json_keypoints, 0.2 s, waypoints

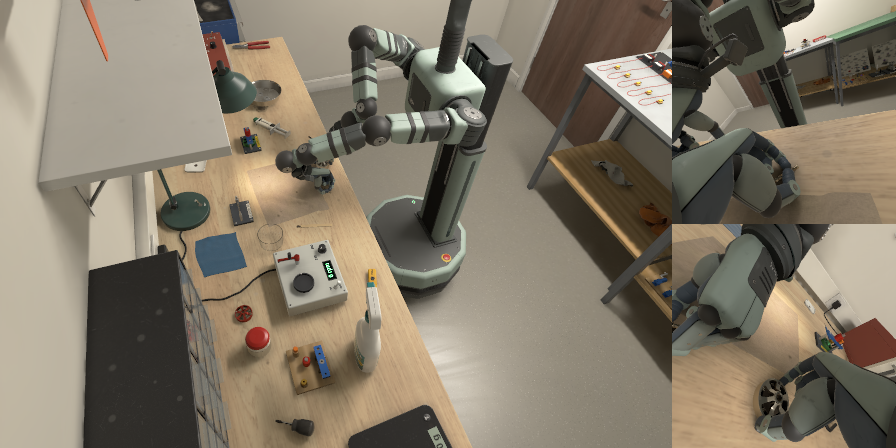R 493 23 14, 0 0 -100, 92 -39 0, 30, tips 12 8 104, 13 64 105, 5 38 52, -8 36 47. L 510 157 0, -23 40 -89, 86 50 0, 0, tips 14 -32 91, 16 -44 92, 5 -38 53, -9 -36 47. Base. Camera 832 1123 1115, -21 -58 -79, -95 32 2
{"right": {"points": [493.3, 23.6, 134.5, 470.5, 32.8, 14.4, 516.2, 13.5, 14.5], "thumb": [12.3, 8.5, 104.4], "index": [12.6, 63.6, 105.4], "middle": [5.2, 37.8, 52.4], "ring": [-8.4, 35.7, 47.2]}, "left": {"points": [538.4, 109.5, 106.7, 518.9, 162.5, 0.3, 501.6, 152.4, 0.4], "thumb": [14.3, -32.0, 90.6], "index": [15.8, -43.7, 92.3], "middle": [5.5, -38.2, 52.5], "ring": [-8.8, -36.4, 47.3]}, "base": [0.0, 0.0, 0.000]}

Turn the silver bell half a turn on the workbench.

{"right": {"points": [493.2, 23.6, 134.6, 477.5, 29.8, 14.6, 509.0, 16.5, 14.7], "thumb": [13.7, 21.8, 102.9], "index": [14.6, 50.8, 102.4], "middle": [5.2, 37.8, 52.3], "ring": [-8.3, 35.8, 47.1]}, "left": {"points": [538.4, 109.2, 103.7, 519.1, 162.3, -2.7, 501.4, 152.0, -2.7], "thumb": [15.3, -39.0, 86.7], "index": [17.8, -35.8, 87.3], "middle": [5.5, -38.2, 52.4], "ring": [-8.8, -36.5, 47.3]}}
